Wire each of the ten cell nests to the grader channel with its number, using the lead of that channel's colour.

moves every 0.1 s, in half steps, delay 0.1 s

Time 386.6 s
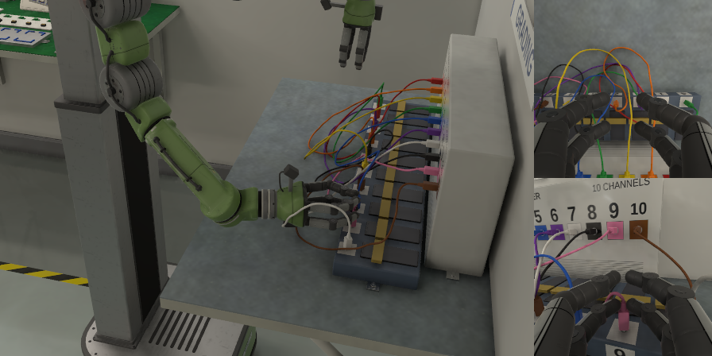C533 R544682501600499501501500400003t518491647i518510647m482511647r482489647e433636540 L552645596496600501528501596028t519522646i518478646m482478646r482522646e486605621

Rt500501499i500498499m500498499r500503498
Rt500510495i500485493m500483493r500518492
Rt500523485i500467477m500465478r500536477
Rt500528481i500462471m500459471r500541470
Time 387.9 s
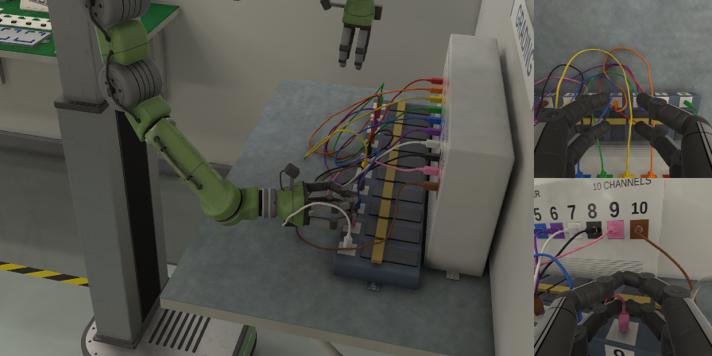C533 R544682501600500501501499400000t518497644i518505645m482508645r482493645e433636540 L552645596496600501528501596028t519522646i518478646m482478646r482522646e486605621

R494522501
R494526501502500503500 L501500497
hold
R497522502
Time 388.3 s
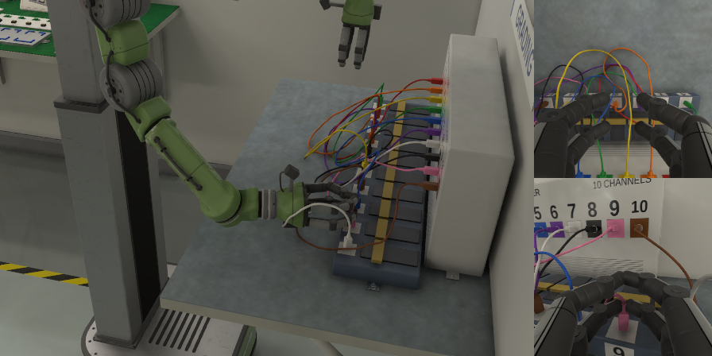C533 R544683501600501501501499400000t518497644i518505645m482508645r482493645e434636539 L552645596496600501528501596028t519522646i518478646m482478646r482522646e486605621

R498518501
R497514502
R497506502500500500500
R497502502
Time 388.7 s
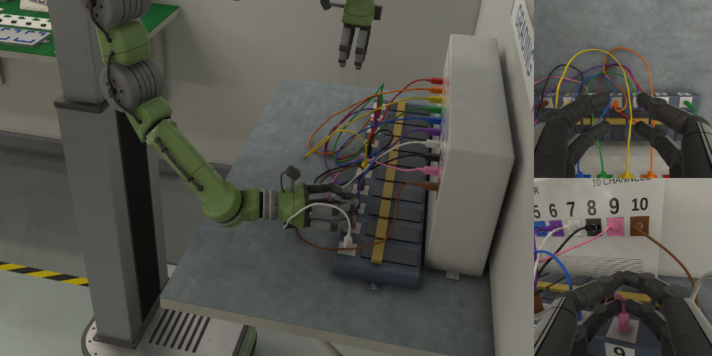C533 R544683501600501501501499400000t518497644i518505645m482508645r482493645e434636539 L552645596496600501528501596028t519522646i518478646m482478646r482522646e486605621

hold
R498502501500500500500
hold
hold
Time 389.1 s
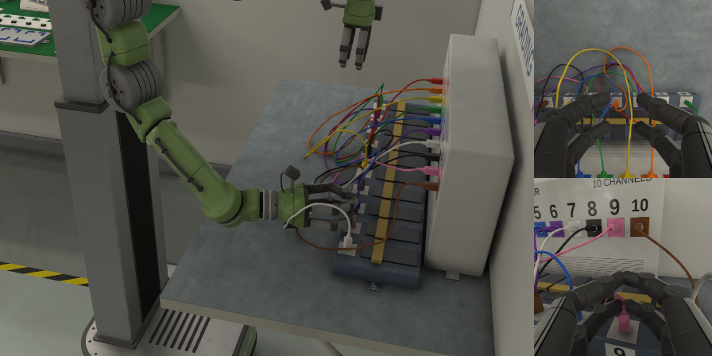C533 R544683502600500501501499400000t518497644i518505645m482508645r482493645e433636539 L552645596496600501528501596028t519522646i518478646m482478646r482522646e486605621

R496500500
R496498500
hold
hold
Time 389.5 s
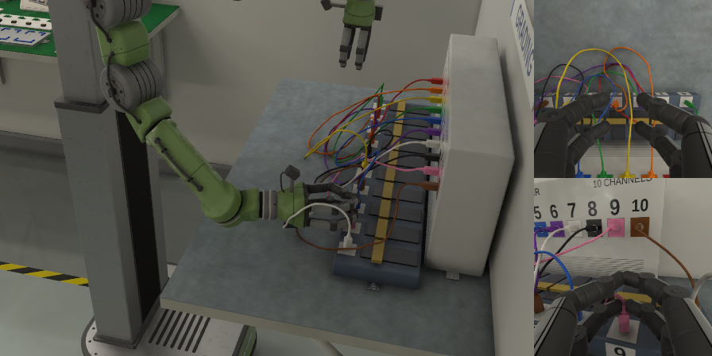C533 R544683502600500501501499400000t518497644i518505645m482508645r482493645e433636539 L552645596496600501528501596028t519522646i518478646m482478646r482522646e486605621

hold
Rt500530477i500456461m500455461r500545460
Rt500512491i500476484m500474483r500526483
Rt500489501i500506499m500504499r500495499
Rt500480502i500519502m500516501r500483501
Rm500517502r500482501
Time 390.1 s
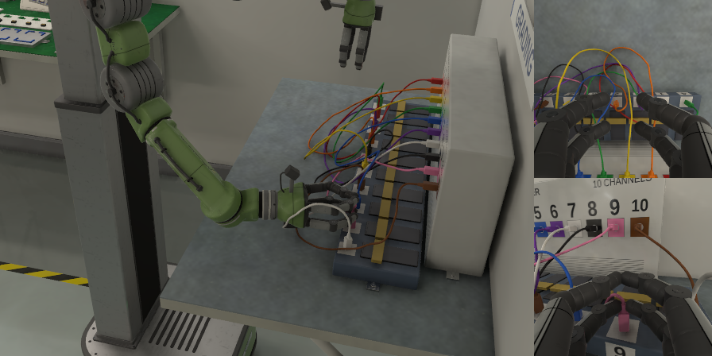C533 R544683502600500501501499400000t518490644i518506643m482510645r482490645e433636539 L552645596496600501528501596028t519522646i518478646m482478646r482522646e486605621

hold
Rm500505501r500491501
Rm500501500r500493501
Rm500499500
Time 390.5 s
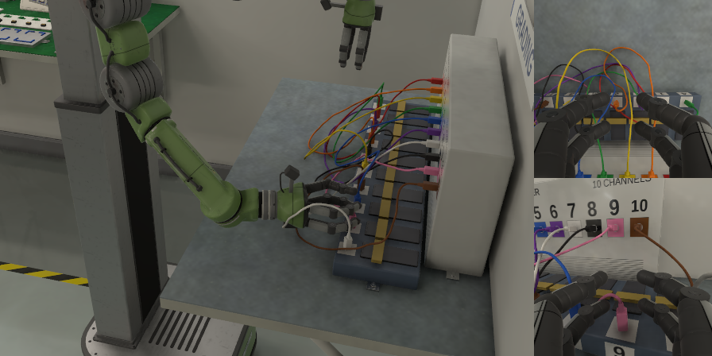C533 R544683501600500501501499400032t518476646i518523647m482525647r482476646e433636539 L552645596496600501528500596028t519522646i518478646m482478646r482522646e486605621

hold
hold
R497498502r500497501
R488496502r500498501
R476492502
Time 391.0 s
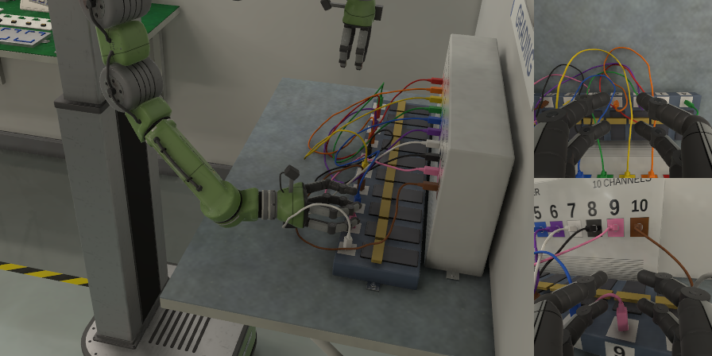C533 R543683501600500501501499400032t518476646i518524647m482524647r482474646e433636540 L552645596496600501528500596028t519522646i518478646m482478646r482522646e486605621

R469482502497498499500r500499501
R471470502490494499500r500502500
R480458505481484499500r500503500
R490446506471472502500r500503499
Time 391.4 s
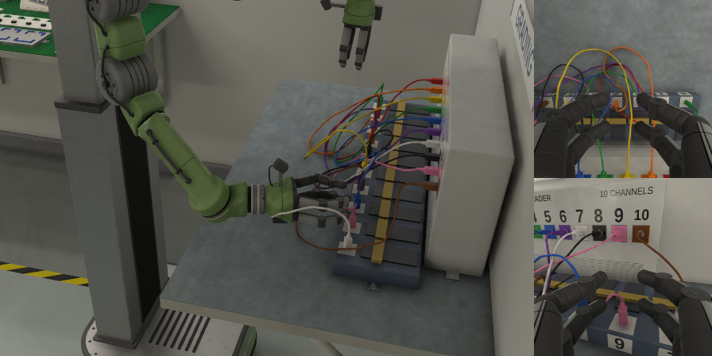C533 R538678502600501504504494400032t518476646i518524647m482524647r482473647e430635544 L552645596496600501528501596028t519522646i518478646m482478646r482522646e486605621

R496440505466466508500
R498442504462464515500
R498452501461464520500
R497460499461466524500
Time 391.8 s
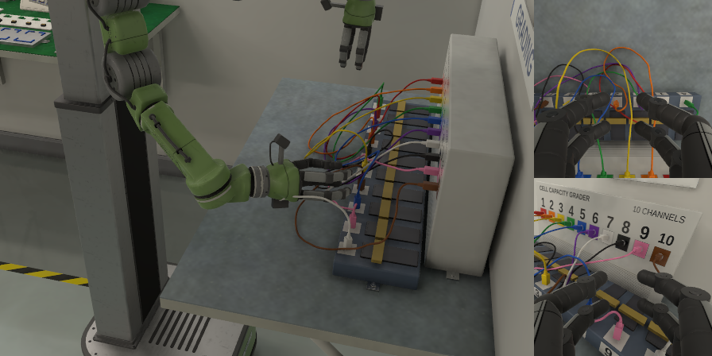C533 R537667504596512527529471409032t518476646i518524647m482524647r482476646e432633545 L552645596496600501528501596028t519522646i518478646m482478646r482522646e486605621

R496468498461468529500
R495472496460472532500
R497472495459474533500
R496472498459476533500
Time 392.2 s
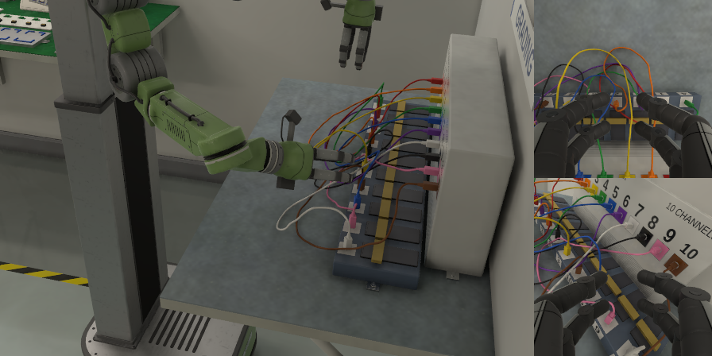C533 R536661503582542539555456429032t518476646i518524647m482524647r482476646e436631540 L552645596496600501528500596028t519522646i518478646m482478646r482522646e486605621

R497472499459480533500
R497472499458482535500
R497472499458484535500
R498472501459488533500
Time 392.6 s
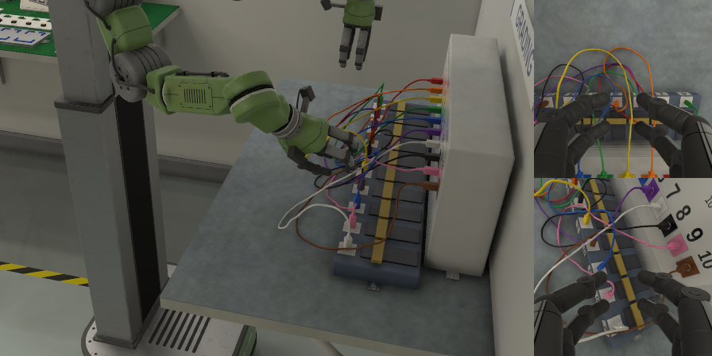C533 R535657502563572531576454454032t518476646i518524647m482524647r482476646e440628535 L552645596496600501528500596028t519522646i518478646m482478646r482522646e486605621

R497474502460492530500
R497474502460496530500
R497474502461498529500
R497474502465502524500
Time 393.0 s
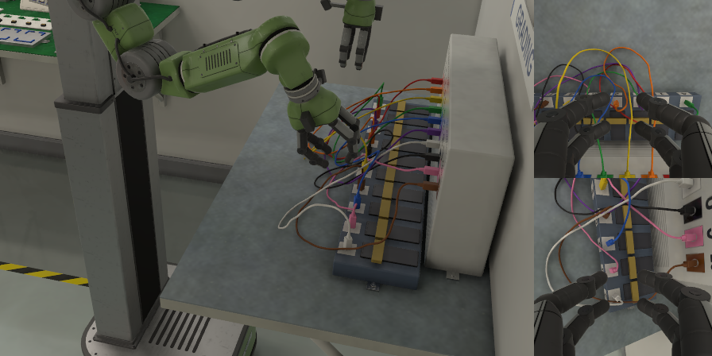C533 R534652502543590509587461471032t518476646i518524647m482524647r482476646e444625531 L552645596496600501528500596028t519522646i518478646m482478646r482522646e486605621

R498482501473502518500
R498490501483500510500
R497496502491500505500
hold
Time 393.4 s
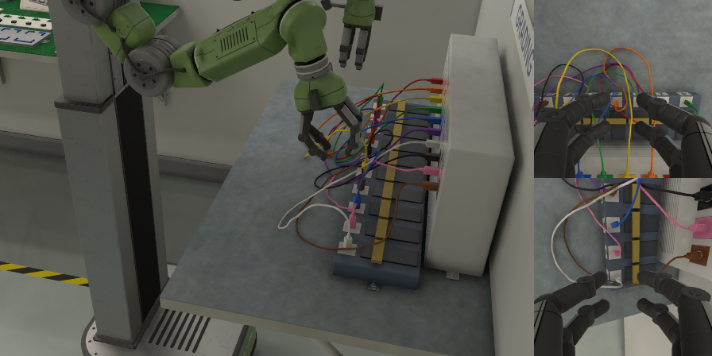C533 R534649501533594492591466476032t518476646i518524647m482524647r482476646e448623530 L552645596496600501528501596028t519522646i518478646m482478646r482522646e486605621

R498498501
hold
hold
hold
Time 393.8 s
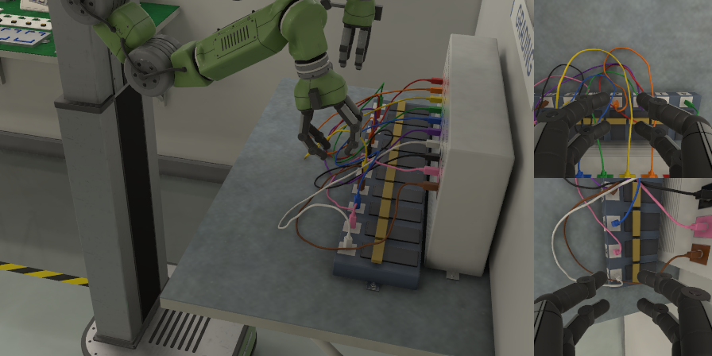C533 R533648501532594492591467476032t518476646i518524647m482524647r482476646e448622530 L552645596496600501528501596028t519522646i518478646m482478646r482522646e485605621

hold
hold
hold
hold
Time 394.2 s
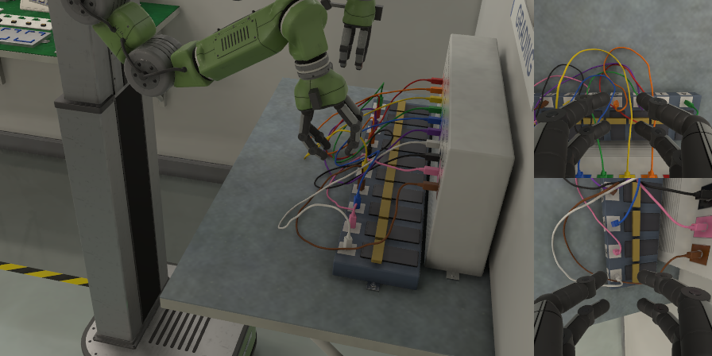C533 R534648501532594492591467476032t518476646i518524647m482524647r482476646e448622530 L552645596496600501528501596028t519522646i518478646m482478646r482522646e486605621

done
